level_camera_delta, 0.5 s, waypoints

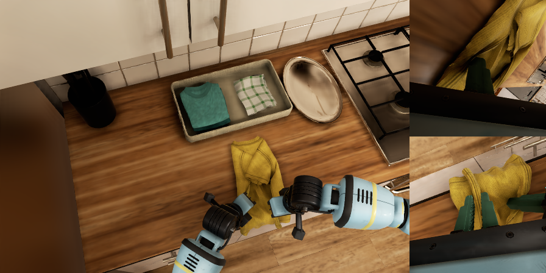R 231 966 197, -10 99 -2, -98 -10 -19, 13. L 146 1017 235, 49 77 42, 58 -64 50, 0. Base. Camera 1944, 0 91 42, 100 -1 0

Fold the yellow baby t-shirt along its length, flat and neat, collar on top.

R539478515495507530497 L500501500500500500501 B500500500
